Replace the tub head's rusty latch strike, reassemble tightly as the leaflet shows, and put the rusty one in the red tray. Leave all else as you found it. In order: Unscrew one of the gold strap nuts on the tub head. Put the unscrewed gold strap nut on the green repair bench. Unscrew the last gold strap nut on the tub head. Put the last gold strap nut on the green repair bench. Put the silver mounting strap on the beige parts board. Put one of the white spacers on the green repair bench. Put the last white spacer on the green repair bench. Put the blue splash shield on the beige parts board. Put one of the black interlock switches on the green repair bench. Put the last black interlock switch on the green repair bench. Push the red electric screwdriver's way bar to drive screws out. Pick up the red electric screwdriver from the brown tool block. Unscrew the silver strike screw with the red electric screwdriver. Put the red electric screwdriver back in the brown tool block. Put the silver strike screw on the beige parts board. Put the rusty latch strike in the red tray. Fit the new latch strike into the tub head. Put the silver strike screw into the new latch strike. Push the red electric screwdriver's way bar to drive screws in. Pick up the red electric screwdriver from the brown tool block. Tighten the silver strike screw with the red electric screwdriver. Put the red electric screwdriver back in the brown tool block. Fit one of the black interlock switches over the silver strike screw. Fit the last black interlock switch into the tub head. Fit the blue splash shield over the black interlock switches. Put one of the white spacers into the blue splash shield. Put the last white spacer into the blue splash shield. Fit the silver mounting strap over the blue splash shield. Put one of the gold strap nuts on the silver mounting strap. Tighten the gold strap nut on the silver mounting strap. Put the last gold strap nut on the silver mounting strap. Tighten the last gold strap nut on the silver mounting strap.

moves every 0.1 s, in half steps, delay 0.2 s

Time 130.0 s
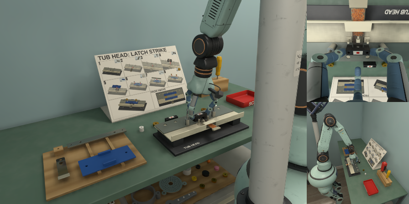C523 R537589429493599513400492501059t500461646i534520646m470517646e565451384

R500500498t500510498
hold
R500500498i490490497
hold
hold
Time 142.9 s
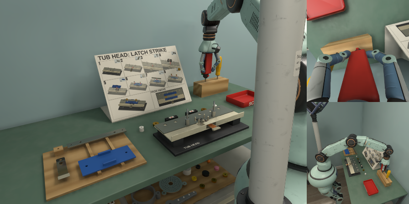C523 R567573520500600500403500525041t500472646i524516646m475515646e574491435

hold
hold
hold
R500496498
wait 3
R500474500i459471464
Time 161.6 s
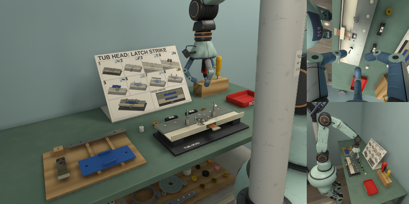C523 R542565433503600491473510596041t500464638i521512633m478513633e571448377

R496582491t500505499i497498499m503498499
R500570500t500504500i498499500
R500552500t500508500m501499500
R500530498t500506500
Rt500506500
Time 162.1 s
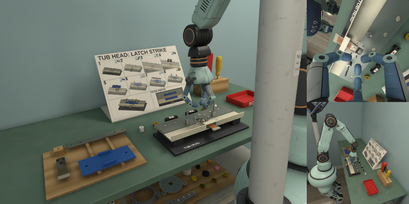C523 R540584425506599489452513587021t500476633i514508633m486508632e564452386

Rt500502498i497498498m503498498
Rt500507495i490494493m510495493
R500502502t500502499i497498498m503498498
R500518502502498500500t500506498i494496496m506497496
R500532502t500498503i505504504m494503504
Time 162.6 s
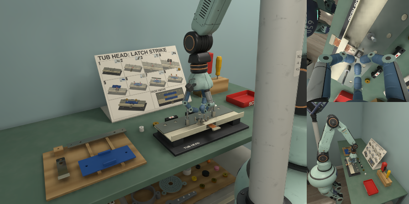C523 R540588424506599489453512587010t500484631i511506631m490506631e562454389

R498532502
R500524500t500497502
R500512500
hold
Ri501500500
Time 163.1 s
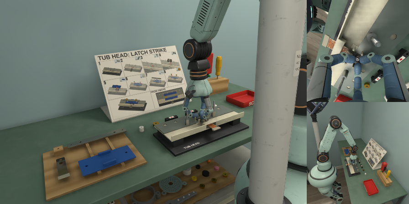C523 R540595425506599490452512587013t500485632i512507632m487507632e559457394

Rt500505500i496497500m504498500
hold
Rt500505500m505498500
Rt500504500i495497500m505498500
Rt500499500i499500500m504498500
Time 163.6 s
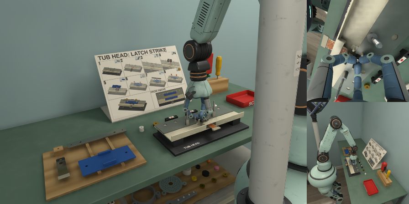C523 R540595425506599490452512587007t500489632i510506633m490506633e559457394

Rt500500499i499499499m501499499
Rt500503498i495497496m504497496
Rt500504498i495497496
hold
hold
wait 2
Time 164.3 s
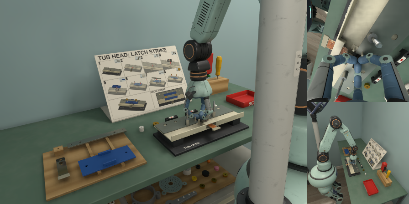C523 R540595425506599490452512587003t500490632i509505633m492504632e559457394

R500500500
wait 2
R500500500t500504497i495496496m504498497
Rt500505497i494496495m505497496
R500498500i493495495m506497496
Rt500506496i493495494m506496495
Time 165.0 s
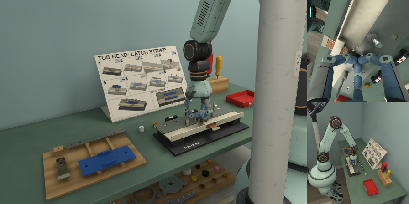C523 R540595425506599490452512587003t500490632i508505633m492504632e559457394

hold
hold
R500498500
hold
R500498500
hold
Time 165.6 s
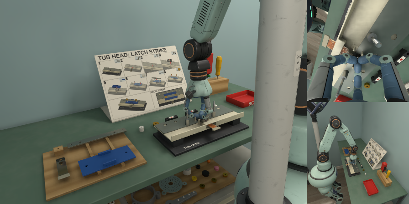C523 R540594425506599490452512587003t500490632i508505633m492504632e559456393

hold
hold
R500492500
R500484500
R500482500
R500478500
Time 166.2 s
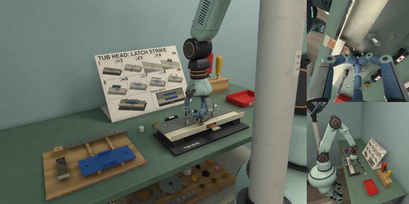C523 R540593425506599490452512587003t500490632i508505633m492504632e560456393

R500460500
R498440500
R489424496
R473422490t500507495i492494493m507496495
R434448482i491493492m508495494
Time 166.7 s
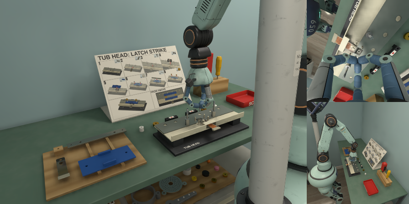C523 R539579425506599490452511587003t500490632i508505633m492504632e566451382

R399478475t500508494i490493491m509495493
R379496471
R378502468498500502500
R378504466
R378502466
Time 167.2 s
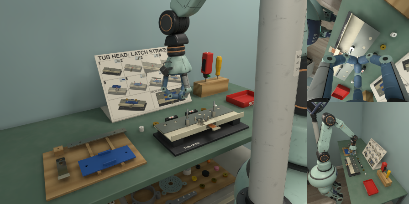C523 R516572419507599491452511587003t500490632i508505633m493504632e562451380

R376502466
R378504466
R376504466
R378504468
R378504468
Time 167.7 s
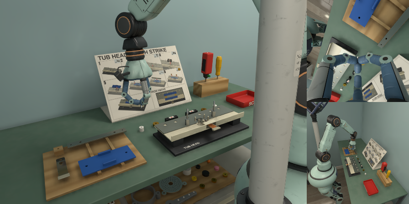C523 R483572410507599490452512587003t500490632i508505633m493504632e544458383

R380504469
R378504466
R378504466
R376504468498500502500
R378508468
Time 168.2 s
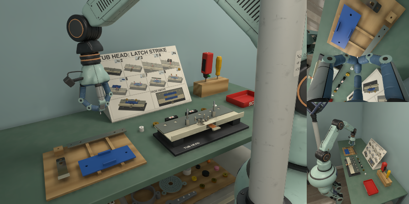C523 R451573401507599490452512587003t500490632i508505633m493504632e524471382

R388524470
R401544473
R430566481
R459578491
R480572498
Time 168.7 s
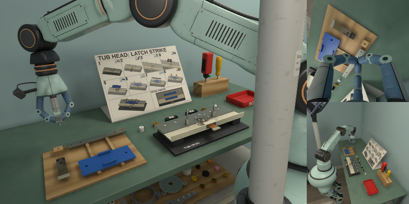C523 R420581393507599489452513587003t500490632i509505633m493504632e499502379

R492556500
R498530500
hold
R500500500
hold
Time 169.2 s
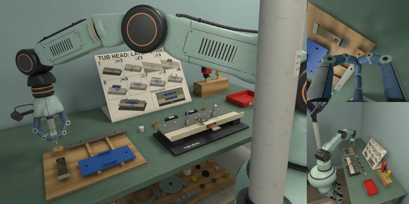C523 R418593392506599489452512587003t500490632i509505633m493504632e496510379

R500502500
R500510502
R501520506502500500500
R501522506
R502518502
R500512500
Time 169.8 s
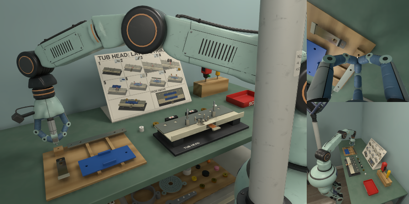C523 R418596393506599490452512587003t500490632i509505633m493504632e496511379

R500504500
Ri490492491m508494494
hold
hold
hold
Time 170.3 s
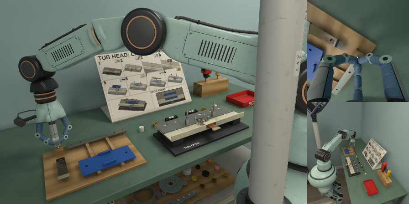C523 R418598393506599490452512587003t500490632i509505633m493504632e496512380

R500502500498500500500
R500504500
R500506500
R500506500
R500506500
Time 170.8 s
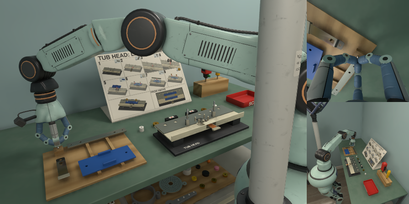C523 R418599393506599489452512587003t500490632i509504633m493504632e496512380

hold
hold
hold
R500504500
R500506500
R500508500502500500500
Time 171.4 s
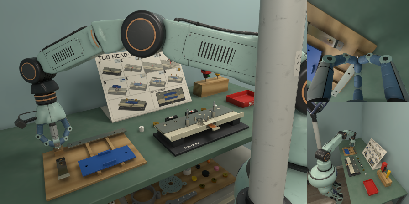C523 R418600393506599489452512587003t500490632i509504633m493504632e496513380

R498508500t500507495i492494493m506495495
Rt500502499i497498498m502498499
Rt500499500i501501500m499501500
Rt500496500i503502500m497502500
Rt500495500i505503500m496503500
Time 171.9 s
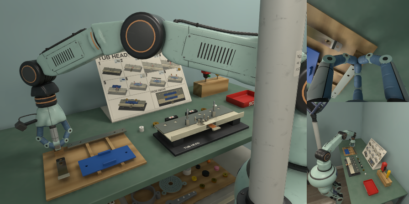C523 R418601393506599490452512587003t500490632i509505633m493504632e495514380

Rm495503500
hold
hold
hold
hold
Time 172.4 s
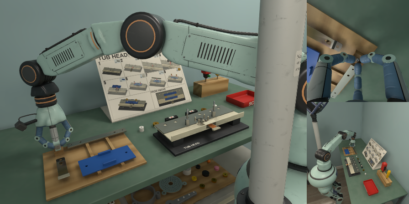C523 R418601393506599490452512587013t500485633i513507633m488507632e495514380

R500480500
R500456500
R500430500
R502412500
R500402500
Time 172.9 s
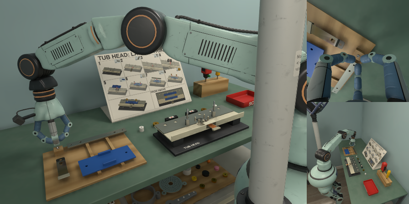C523 R418595393506599490452511587014t500485632i513507633m487508632e496511379

R500406500
R502428498
R500450500
R500476500
R500494500
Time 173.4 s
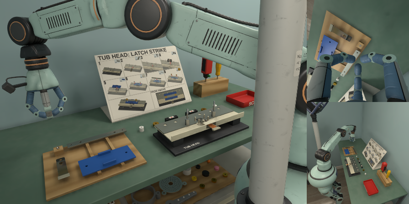C523 R418572393505599490452511587014t500485632i513507633m487508632e499503378

hold
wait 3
Rt500498502i502501502m498501502
Rt500483511i514508511m486508511
Rt500461517i535521517m464520517
Rt500443512i546527513m454526513
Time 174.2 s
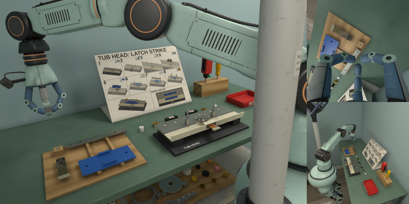C523 R418570393506599490452511587015t500484633i514508633m487508633e499503378

Rt500451503i541524504m458524504
Rt500470497i528516497m472516497
Rt500488497
hold
hold
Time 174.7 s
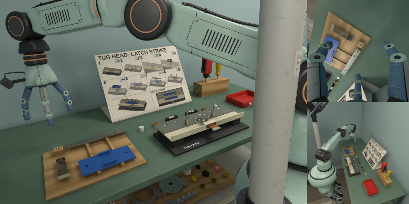C523 R418570393506599490452511587136t500422648i565537649m435537648e499503378

Rm499501500 B496501500
B485502500
B470504500
B457506500
B448508500
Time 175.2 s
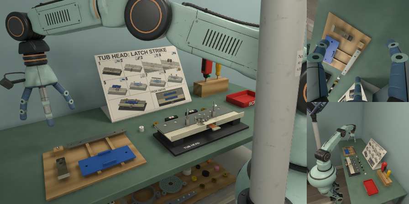C523 R418570392506599490452512587142t500418646i571541647m429541647e500503376

B444508500
B448507500
B456506500
B468505500
B483503500
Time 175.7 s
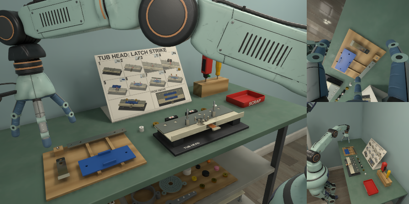C523 R428570365506599490452511587142t500418646i571541647m429541647e509504351

hold
hold
hold
hold
hold
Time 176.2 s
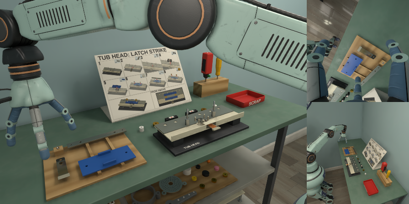C523 R431570357506599490452511587142t500418646i571541647m429541647e512503342

hold
hold
R517500508t500507500i494497500m506496500
R538502514t500513500i490494500m510494500
R566500524498500500500t500512500m509494500
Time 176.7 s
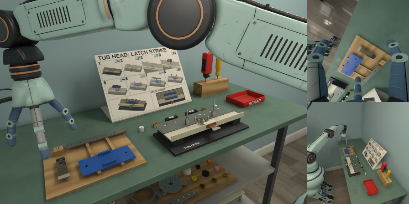C523 R431570357506599490452511587142t500418646i571541647m429541647e512503342

R589500533t500509500i491495499m509495499
R604500540t500506500i491495499m509495499
R610500541498500498500t500505500i491495500m509495500
R610502541t500505500i490494500m510494500
R612502542496500497500t500506500i489494500m511494500
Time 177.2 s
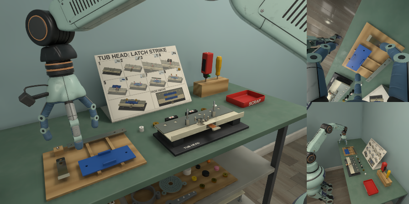C523 R450570364505599489452512587115t500434647i556533647m443533647e527482346

R612502542t500507500i490494500m510494500
R612502542t500508500i490494500m510494500
R612502542499500496500t500508500i490494500m510494500
R609502543t500508500i490494500m510494500
R609502543498500498500t500509500i490494500m510494500
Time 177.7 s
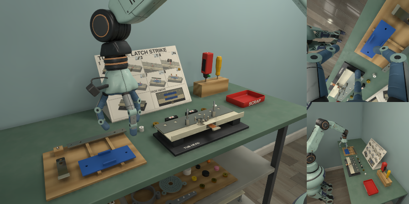C523 R481571376506599487452514587087t500443647i542524647m458524647e546466350

R611502544498500498500t500511500i489494500m511494500
R610502541498500498500t500512500i491495500m509495500
R610502541499500496500t500512500i495497500m505498500
R611502544499500496500t500512500i497498500m503498500
R609502543t500502499i497498499m503498499
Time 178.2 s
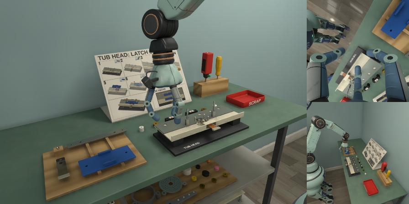C523 R511571387507599485452516586054t500458647i527516647m473516647e562458352

R609502543498500498500t500505498i491495497m509495497
R607504543496500497500t500502499i498499499m502499499
R592520538t500508499i494497498m506497498
R573536532t500511497i491495496m509495496
R543544519501500496500t500499501i502501501m498501501
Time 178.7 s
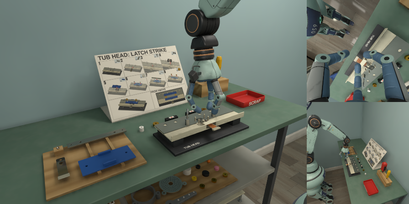C523 R541572398508598483453519586036t500469645i520512645m480512645e574454353

R515544507t500498502i507504503m493504503
R502528502
hold
hold
hold
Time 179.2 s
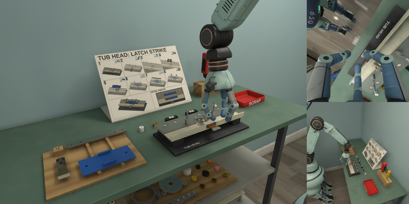C523 R552582403510598482453520586037t500472647i522513646m477513646e574457360

R498516502
R495532503500498500500
R495542503
R497542504
R500534502
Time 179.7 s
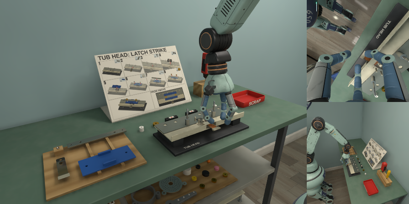C523 R552585403510598482452520586040t500472647i524514647m476514647e573459362

R500522500
R500512500
hold
hold
Rt500505500i496497500m504497500
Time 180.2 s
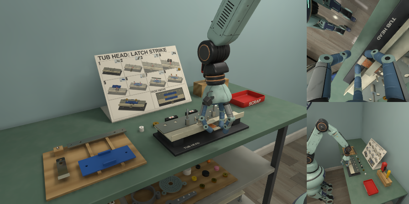C523 R551593403510598483452520586040t500472647i524514647m476514647e570462367

Rt500504499i495497498m505497498
Rt500504500i496498500m504498500
Rt500503499i495498498m505498498
Rt500506498i491495497m509495497
Rt500509496i486493494m513493494
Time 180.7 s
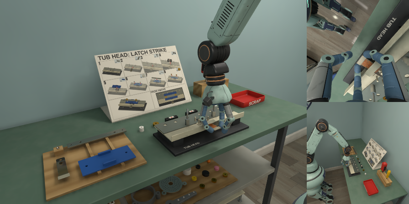C523 R551593403510598483452520586033t500476646i522512647m478512647e570462367

Ri487493494
Rt500495502i499501500m501501500
Rt500493504m500503501
R500500498t500497502i495500499m505500499
R500500502t500505498i490496496m510496496
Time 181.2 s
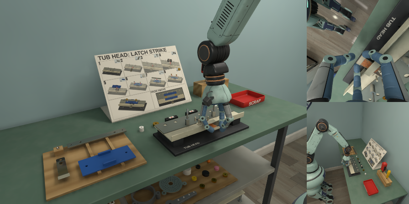C523 R551593403510598483452520586030t500479646i521511646m478511647e570462367

Rt500509496i486493494m515493494
R497500504
hold
R500500502
hold
